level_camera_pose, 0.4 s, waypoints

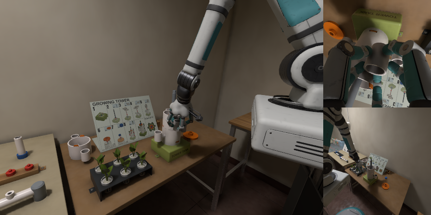R 94 288 672, -5 91 42, -98 -13 16, 41, tips 0 -28 146, 28 -10 146, 17 23 146, -17 23 147, -28 -9 147. Base. Camera 1254, 1 30 95, 100 -5 0
R523572418495591542402487516041t500500500i500500500m500500500r500500500l500500500 B500500500

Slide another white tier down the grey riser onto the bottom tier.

R523562418495590543402487516051t500494501i506499500m503505500r496504500l494498500
